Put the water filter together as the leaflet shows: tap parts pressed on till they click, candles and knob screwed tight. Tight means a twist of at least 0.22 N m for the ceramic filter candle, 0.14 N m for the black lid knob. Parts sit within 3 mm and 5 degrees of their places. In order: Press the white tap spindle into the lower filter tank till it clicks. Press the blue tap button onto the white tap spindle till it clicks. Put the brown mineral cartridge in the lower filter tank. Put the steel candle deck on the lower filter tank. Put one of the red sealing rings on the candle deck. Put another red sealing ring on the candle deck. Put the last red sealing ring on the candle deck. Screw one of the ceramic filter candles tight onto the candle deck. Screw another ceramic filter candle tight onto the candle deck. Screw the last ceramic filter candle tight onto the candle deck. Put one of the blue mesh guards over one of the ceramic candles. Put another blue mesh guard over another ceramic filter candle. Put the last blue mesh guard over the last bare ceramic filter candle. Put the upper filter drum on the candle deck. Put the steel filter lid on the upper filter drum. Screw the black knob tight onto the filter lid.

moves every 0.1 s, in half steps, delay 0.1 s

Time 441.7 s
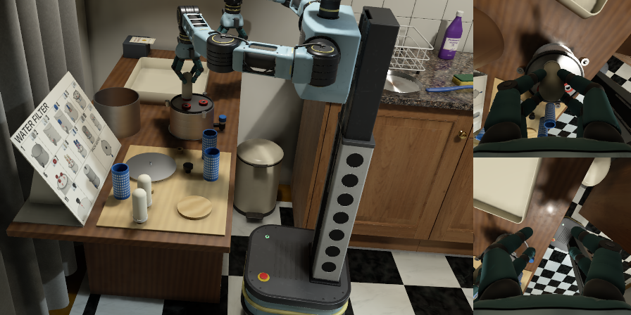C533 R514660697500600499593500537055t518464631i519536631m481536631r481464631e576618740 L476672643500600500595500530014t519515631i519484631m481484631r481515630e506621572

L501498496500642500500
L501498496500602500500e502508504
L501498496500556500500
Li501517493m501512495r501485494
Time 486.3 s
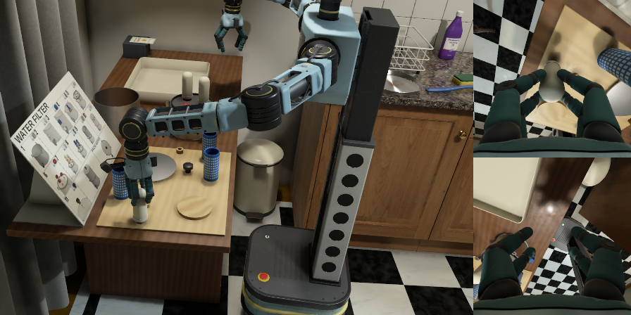C533 R514660697500600500593500537055t518464631i519536631m481536631r481464631e576619740 L455697502500600500461500592015t519515631i519484630m481483631r481516631e530626501

L503474503499498502500
L505450510500494500500
L509428536500478500500
L513420568500460500500
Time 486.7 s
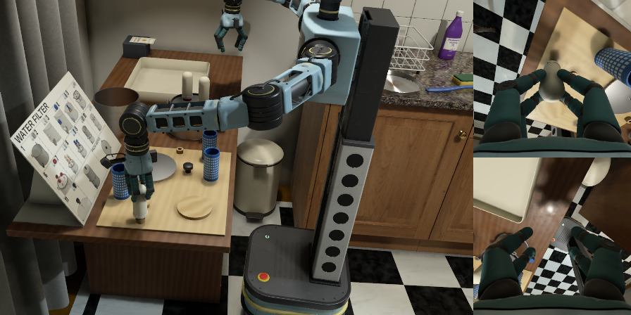C533 R514660697500600500593500537055t518464631i519536631m481536631r481464631e576619740 L455693502500600500459500591015t519515631i519484630m481483631r481516631e531625501

L518424596500444500500t500493497i500512495m500514494r500486494
L521430615500432500500t500492497i500514495m500515494r500485494
L524434630501422498500i500515494m500516493r500484493
L524434641501414498500m500515494
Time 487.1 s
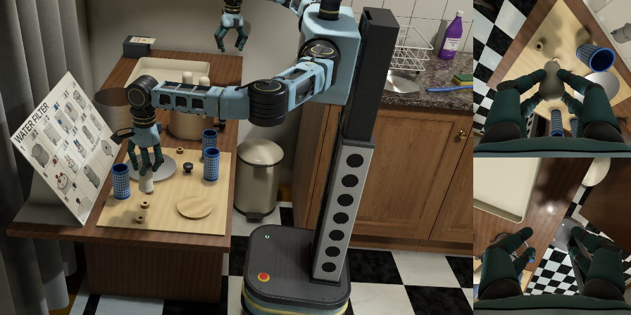C533 R514660697500600500593500537055t518464631i519536631m481536631r481464631e576619740 L458681518499600500433500574014t519514630i519484630m481484631r481516631e533622499

L525436650501410498500
L526438655501408498500
L527442657501406498500
L529444658501406498500e449474548
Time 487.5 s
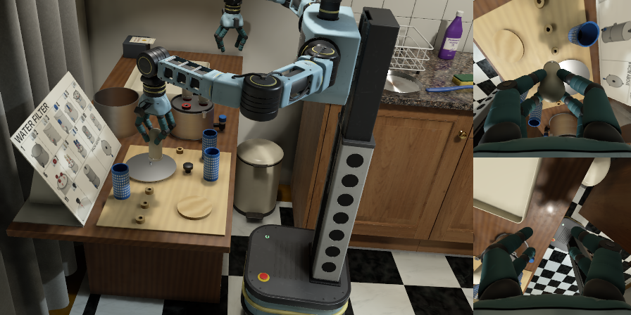C533 R514660697500600500593500537055t518464631i519536631m481536631r481464631e576619740 L462671542499600500405499532014t519514630i519484630m481484630r481516631e529620502

L529444658501404498500e442474559
L529444658501404498500e438474570
L529446661501404498500e438476579
L527446660503406500500e438470592
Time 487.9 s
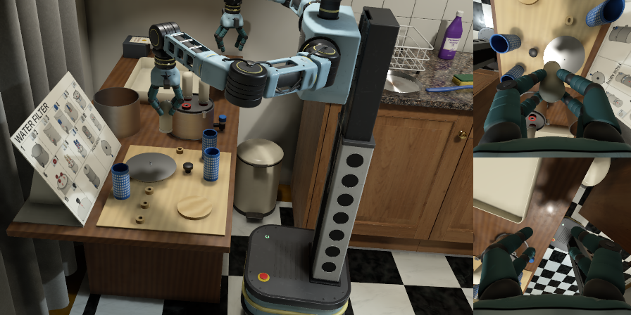C533 R514660697500600500593500537055t518464631i519536631m481536631r481464631e576619740 L466662567500600499402500478014t519514630i519484630m481484630r481516631e520616511

L527446660503406500500
L529446658503406500500
L529446658501406498500
L528448655501406498500
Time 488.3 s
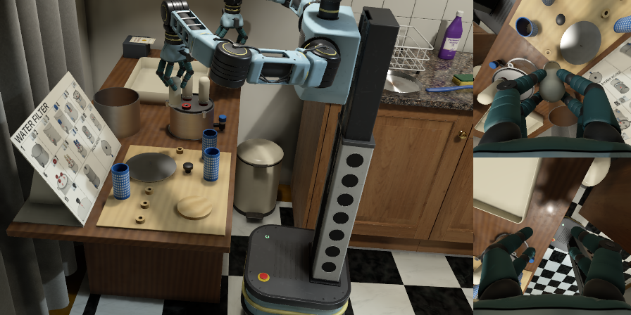C533 R514660697500600500593500537055t518464631i519536631m481536631r481464631e576619740 L471653593500600500427500431013t519514630i519484630m481484630r481516631e511611526

L528452647500410500500
L525454634502418501500
L522464607502434501500
L517472580503452503500
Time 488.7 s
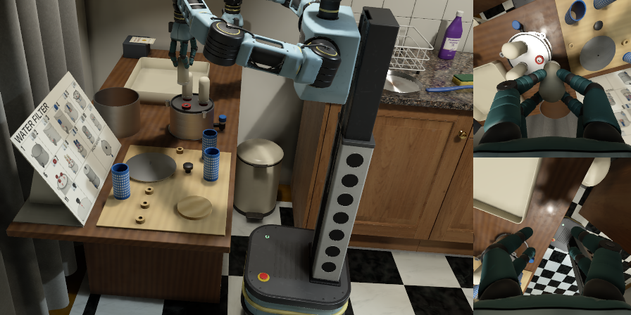C533 R514660697500600500593500537055t518464631i519536631m481536631r481464631e576619740 L475645617500600499469499405013t519514630i519484630m481484630r481516631e506605547

L512484544503472500500
L507490519502486501500
hold
L501498498502498501500
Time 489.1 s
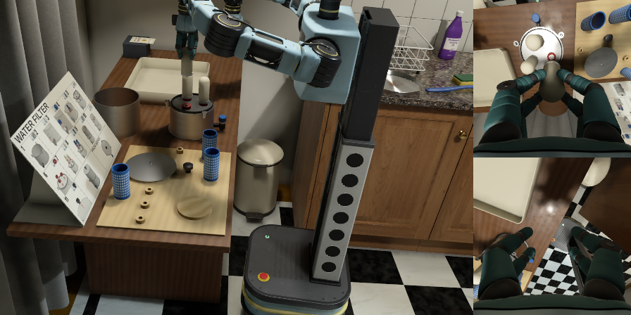C533 R514660697500600499593500537055t518464631i519536631m481536631r481464631e576619740 L477643625500600500486500401013t519514630i519484630m481484630r481516631e506603556

hold
hold
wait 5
L503512497500486500500
L503530497500474500500
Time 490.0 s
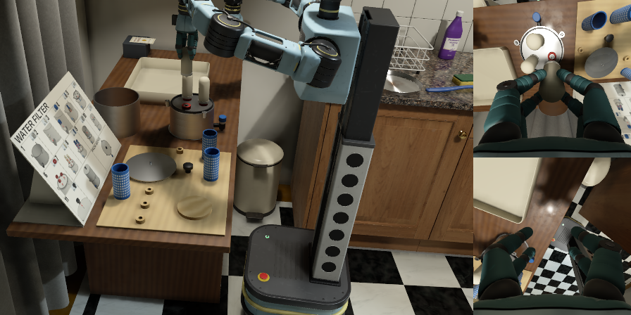C533 R514660697500600499593500537055t518464631i519536631m481536631r481464631e576619740 L476643626500600500486500401013t519514630i519484630m481484630r481516631e506602556

L504554495500472500500
L504572495501478498500
L503588497501488498500
L503594497
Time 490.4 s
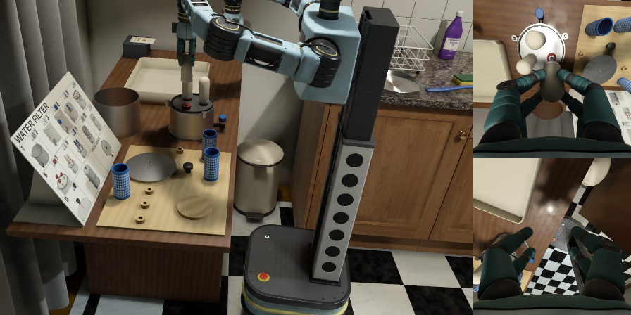C533 R514660697500600499593500537055t518464631i519536631m481536631r481464631e576619740 L477650625500600500500500400013t519514630i519485630m481484630r481516631e506606555

L503588497
L504576498
L504554498
L503536497
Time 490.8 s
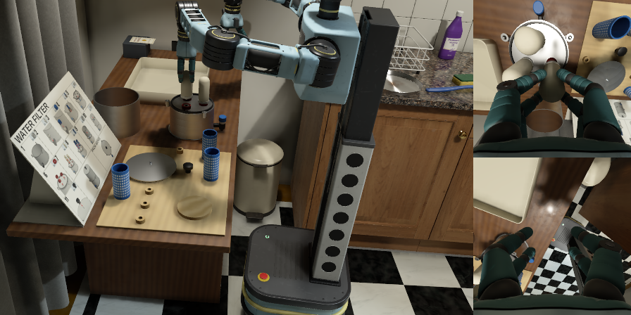C533 R514660697500600499593500537055t518464631i519536631m481536631r481464631e576619740 L477665625501600500502500400013t519514630i519485630m481484630r481516631e505612554

L503522497
L501514498
hold
hold
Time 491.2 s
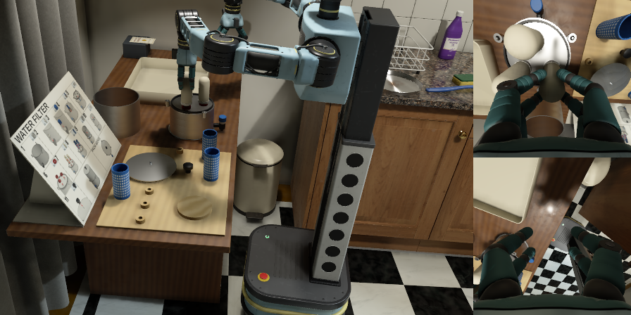C533 R514660697500600499593500537055t518464631i519536631m481536631r481464631e576619740 L477671625501600500502500400013t519514630i519485630m481484630r481516631e504615554

hold
L501500498502548501500
L501500498502598501500
L503500497500636503500
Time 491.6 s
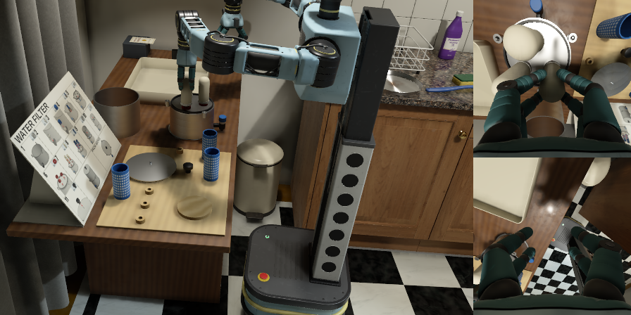C533 R514660697500600499593500537055t518464631i519536631m481536631r481464631e576619740 L477671625500600500497500400013t519514630i519485630m481484630r481516631e504615554

L503500497499650502500
L501500498499654502500
L501500498500656500500
L503500497500656500500
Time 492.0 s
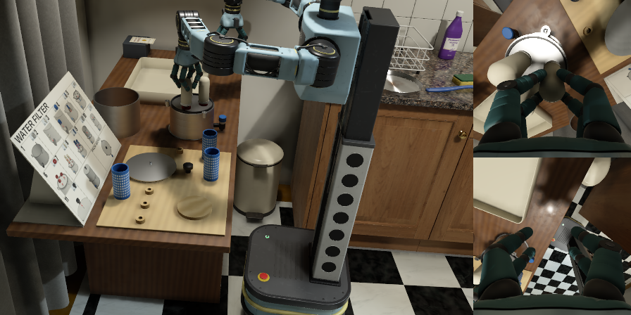C533 R514660697500600499593500537055t518464631i519536631m481536631r481464631e576619740 L477671625500600500426500433013t520514630i519485630m481484630r481516631e504616554

L503500497500656500500
L503500497500656500500
L503500497502656501500
L503500497502656501500
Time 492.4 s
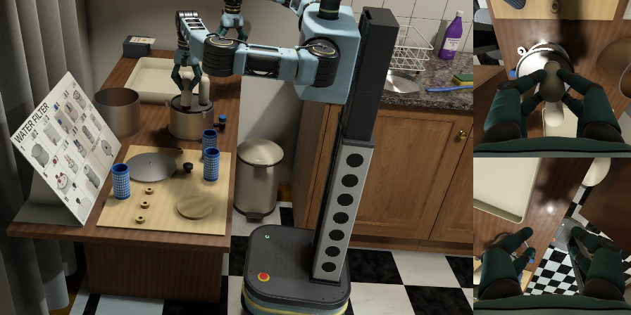C533 R514660697500600499593500537055t518464631i519536631m481536631r481464631e576619740 L477671625500600500401500515013t520514630i519485630m481484630r481516631e504616554

L503500497502654501500
L503500497500654503500
L503500497500654503500
L503498497500656500500
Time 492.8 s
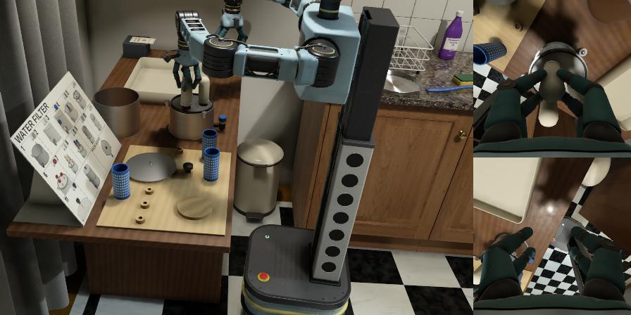C533 R514660697500600499593500537055t518464631i519536631m481536631r481464631e576619740 L477671625500600500449500586013t520514630i519485630m481484630r481516631e504617553

L503498497500656500500i501514495m501513495r501484493
L503498497500656500500
L503498497502656501500
L503500497502656501500t498493497i501514494m501513495r501484493
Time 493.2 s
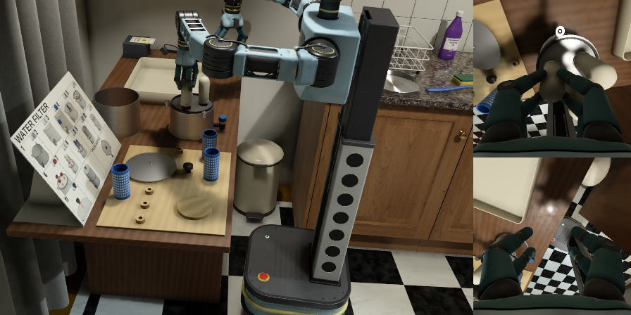C533 R514660697500600499593500537055t518464631i519536631m481536631r481464631e576619740 L477671625500600500535500594013t520514630i519485630m481485630r481516631e504618554

L503500497502654501500i501514494m501513495r501484493
L503498497500654500500i501514494m501513495r501484493
L503498497500654500500i501514494m501513495r501484493
L503498497500656500500i501514494m501513495r501484493
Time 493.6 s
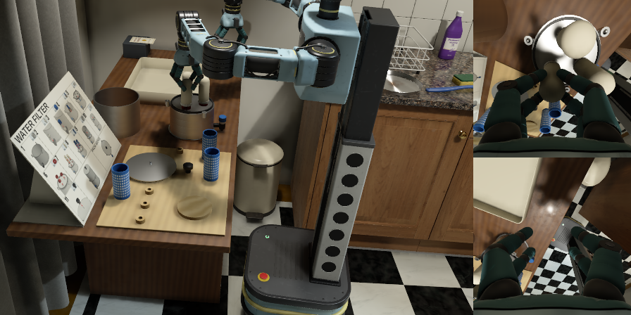C533 R514660697500600499593500537055t518464631i519536631m481536631r481464631e576619740 L477671626500600500590500543013t519514630i519485630m481484630r481516630e504618553

L503498497502656501500i501514494m501514495r501484493
L503498497502656501500i501514494m501514495r501484493
L503500497500648500500t499495498i501510496m501510496r501488495
L501500498500606500500t500498500i500504499m500504499r500496499
